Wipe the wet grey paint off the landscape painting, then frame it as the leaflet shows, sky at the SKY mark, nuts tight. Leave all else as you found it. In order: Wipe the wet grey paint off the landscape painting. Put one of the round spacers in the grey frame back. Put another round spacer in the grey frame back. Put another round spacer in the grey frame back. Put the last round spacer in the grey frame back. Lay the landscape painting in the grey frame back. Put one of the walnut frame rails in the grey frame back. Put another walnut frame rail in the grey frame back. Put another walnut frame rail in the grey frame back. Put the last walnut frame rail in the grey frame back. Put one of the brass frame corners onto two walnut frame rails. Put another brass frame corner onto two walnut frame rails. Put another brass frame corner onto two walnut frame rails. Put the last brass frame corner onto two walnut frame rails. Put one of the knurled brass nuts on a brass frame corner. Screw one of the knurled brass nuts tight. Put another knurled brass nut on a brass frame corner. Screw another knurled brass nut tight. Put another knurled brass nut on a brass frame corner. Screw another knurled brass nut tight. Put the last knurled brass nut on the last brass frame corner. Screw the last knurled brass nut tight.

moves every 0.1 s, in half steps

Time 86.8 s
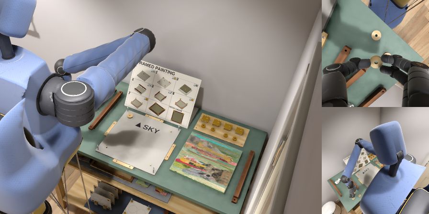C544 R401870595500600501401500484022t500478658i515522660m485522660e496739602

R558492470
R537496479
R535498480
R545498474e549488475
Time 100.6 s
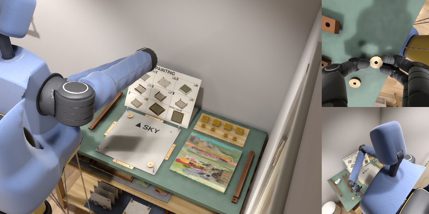C544 R402890580500600500481500402024t500476657i515523660m485522659e499761596

Rt500504501i500495500m500496501
Rt500499502m500501501
Rt500501500i500499500m500499500
R498498499t500503498i500498498m500498498
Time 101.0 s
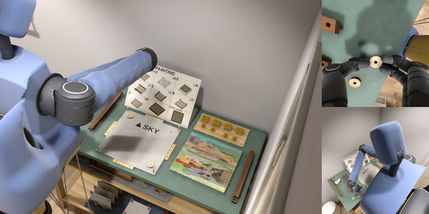C544 R402890580500600500481500402023t500476658i515522660m485521660e499761596

R499484497t500506497i500496498m500496498
R499466497t500503498i500497498m500498498
R503454497t500504499i500496499m500497499e515464505
R510450495500500500500e518456504
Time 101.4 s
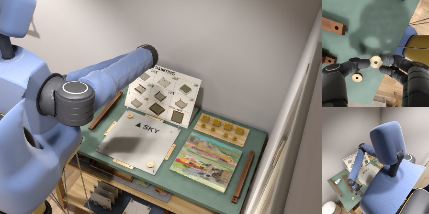C544 R403883580500600500481500402022t500476658i515522660m485521660e500757597

R520440492t500504498
R527434489
R532444488t500505498i500496498m500496499
R532462488t500506497i500495497
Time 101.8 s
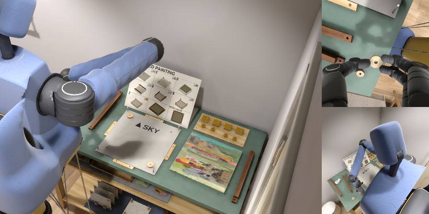C544 R409871578500600501481501402022t500477658i515522660m485521660e506747596

R529480489m500495498
R523490489
R527496490
R531498490
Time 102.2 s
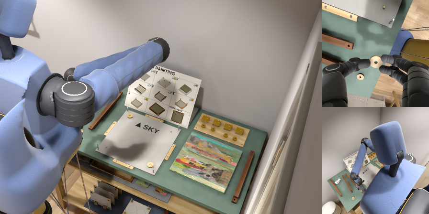C544 R416870576500600500481500402022t500477658i515522660m485521660e512744593

R530500487
R526498488
R527498489
R531498490
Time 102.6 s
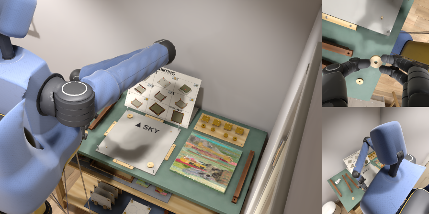C544 R422870573500600500481500402022t500477658i515522660m485521660e519744589

R529498489e539492474
R527498490e534490476
R527498489e535492474
R530500487e540494470
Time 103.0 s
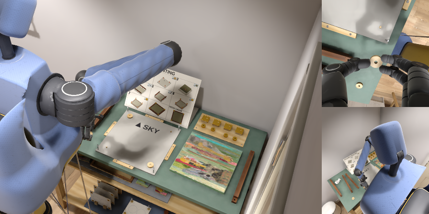C544 R429870571500600500482500402022t500477658i515522660m485521660e526742584

R529498489
R527498489
R526498488
R527500489
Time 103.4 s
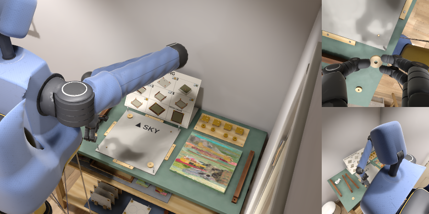C544 R435870569500600500481500402022t500477658i515522660m485521660e532741579

R534502487
R540506484
R534510487
R525512490
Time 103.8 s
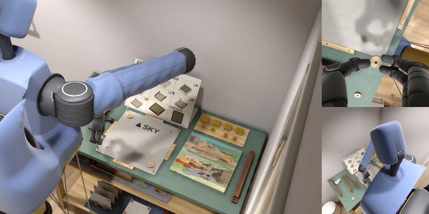C544 R443872567500600500482500402022t500477658i515522660m485521660e540742571

R515514495
R505516498
R498510499
R498502499
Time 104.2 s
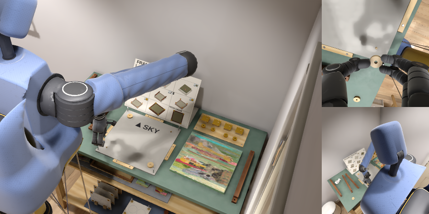C544 R445875567500600500481500402022t500477658i515522660m485521660e542744569

R498498499
hold
Rt500507496m500496499
hold
hold
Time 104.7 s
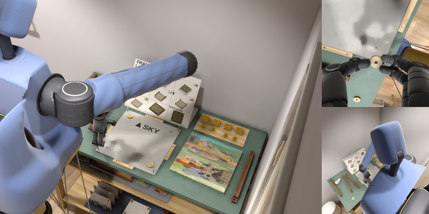C544 R445875566500600500481500402022t500477658i515523660m485521661e543744569

R505510498e511502487
R515524495e519508477
R520530492e524516468
R519530494
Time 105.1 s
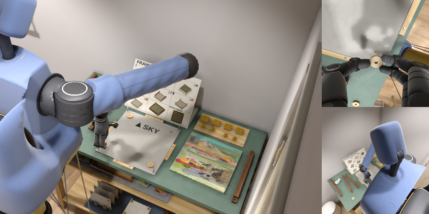C544 R448879566500600500482500402022t500477658i515523660m485521661e545746566

R515526495
R510522495
R505516498
R501514498
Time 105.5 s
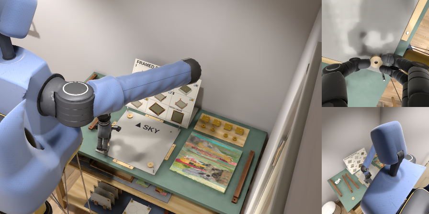C544 R451884565500600500482500402022t500477658i515523660m485521661e547749562

R498510499
R498506499
hold
R496500499
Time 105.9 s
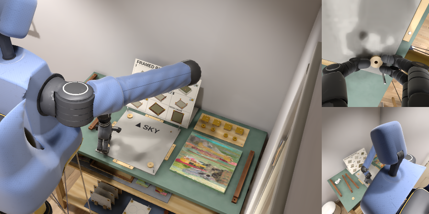C544 R451886565500600500481500402022t500477658i515523660m485521661e547751562

R497500497
R497502497
R498502499
hold
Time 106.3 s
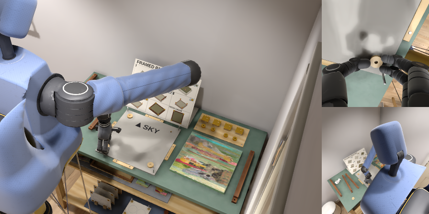C544 R451887565500600500481500402022t500477658i515523660m485521661e547751561

hold
hold
hold
R496502499
R496504499t500505498i500495498m500496498
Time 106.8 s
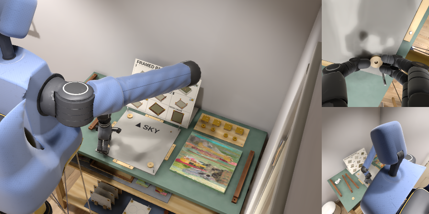C544 R451887565500600500481500402022t500477658i515523660m485521661e547751561

Rt500502499i500498499m500499499
Rt500499500i500501500m500501500
Rt500498500i500503500m500503500
Rt500496500i500504500m500504500
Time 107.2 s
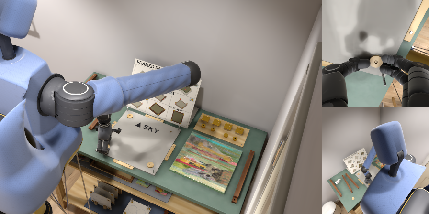C544 R451888565500600500481500402025t500476658i515524660m485523661e547752561

R498498499t500493500i500507500m500509500
Rt500491501i500508500m500510500
hold
Rm500504499
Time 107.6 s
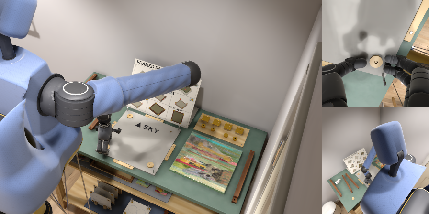C544 R451888565500600500481500402043t500467659i515532660m485532661e547752561

hold
R498494499
R496478501
R493458502i500499500m500499500
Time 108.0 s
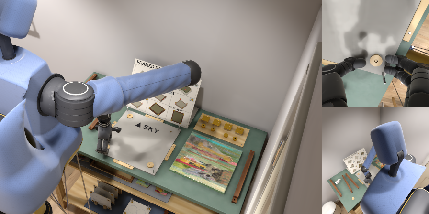C544 R451885565500600500481500402044t500466659i515533660m485533660e547751561

R483440507t500499500i500498499e495456520
R470434513t500501500i500499500e484454533
R451432525t500501500e465456551
R434438530e449460565
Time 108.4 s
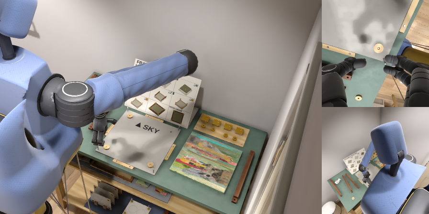C544 R443872569500600501481501402043t500467659i515532660m485532660e543742569

R434456530
R444476527
R455490520
R460494518
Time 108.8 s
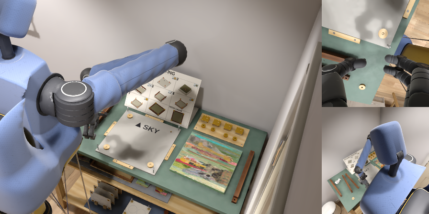C544 R432867574500600500481500402043t500467659i515532660m485532660e531739580

R454498522
R444498527
R449498524e457504531
R459498519e468496525
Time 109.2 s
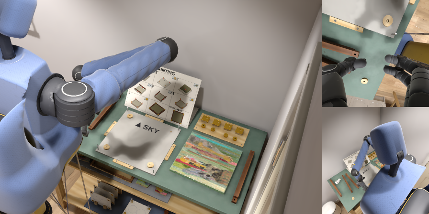C544 R423867579500600500481500402042t500467659i515532660m485532660e521740588

R457498519
R450498521
R452498521
R462498518
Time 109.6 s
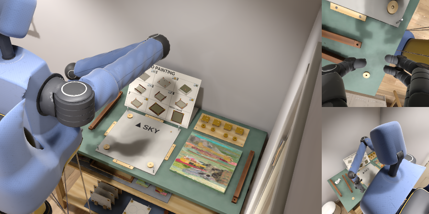C544 R414867583500600500481500402042t500467659i515532660m485532660e512740594

R467498514
R467498514
R460498518
R452498521
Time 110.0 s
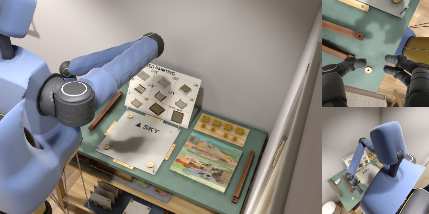C544 R407867587500600500482500402042t500467659i515532660m485532660e506741597

R455498520
R465498515
R469500515
R465502515e472500513
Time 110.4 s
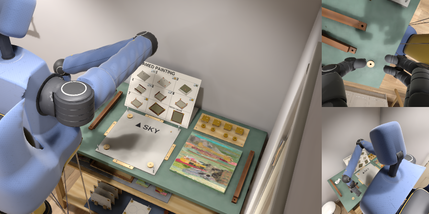C544 R399867591500600500481500402042t500467659i515532660m485532660e499742601

R452508521
R441514528
R442520526
R452522521
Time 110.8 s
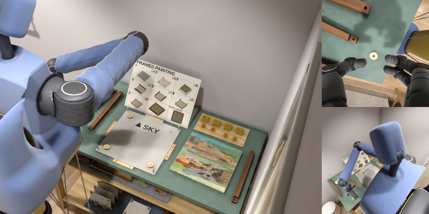C544 R388871596500600500481500402042t500467659i515532660m485532660e488745605

R465526515
R475528510
R485528505
R493524502
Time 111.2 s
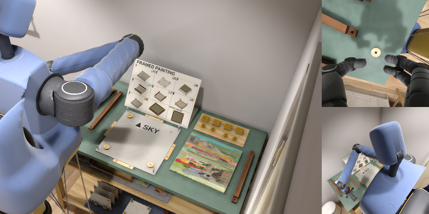C544 R384877598500600500481500402042t500467659i515532660m485532660e483750605

R496514499
hold
hold
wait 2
R503518497
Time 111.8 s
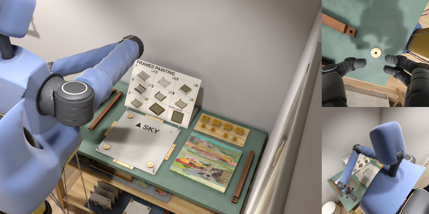C544 R384878598500600500482500402042t500467659i515532660m485532660e482751605

R510536497
R512544496
R508538496
R503532497e505520493
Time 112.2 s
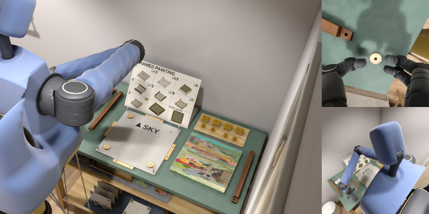C544 R386886597500600500482500402042t500467659i515532660m485532660e484757603

R501526498e501512496
R499514497
hold
hold
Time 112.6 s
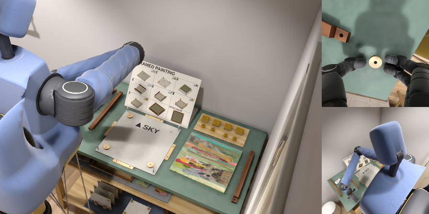C544 R387890597500600500482500402042t500467659i515532660m485532660e483758603

Rt500505500i500496500m500496500
Rt500513500i500488500m500488500
Ri500488500m500488500
Rt500499500i500500499m500500499
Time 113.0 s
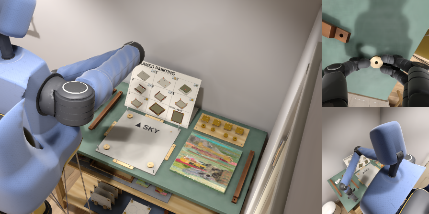C544 R387890597500600500481500402022t500477659i515522660m485522660e484758603

Rt500499499i500500499m500500499
Rt500502497i500498498m500498498
Rt500506497i500494499m500495499
Rt500502501i500498501m500498501
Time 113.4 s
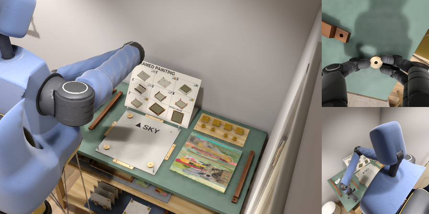C544 R387890597500600500481500402022t500477657i515522659m485522659e484758603

Rt500499501i500501501m500501501
Rt500501500i500499500m500499500
hold
Rt500503499i500498499m500498499
Rt500503499i500497499m500497499
Rt500503499
Rt500504499i500496499m500496499
hold
Rt500505498i500495498m500495498
R498496499t500506498
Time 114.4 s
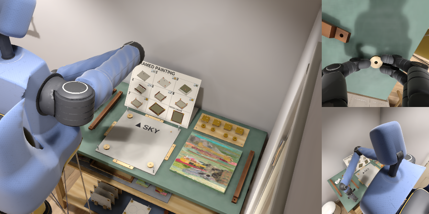C544 R387890597500600500481500402021t500478658i515522660m485522660e484758603

R500482500
R503466499
R513456498
R528452499
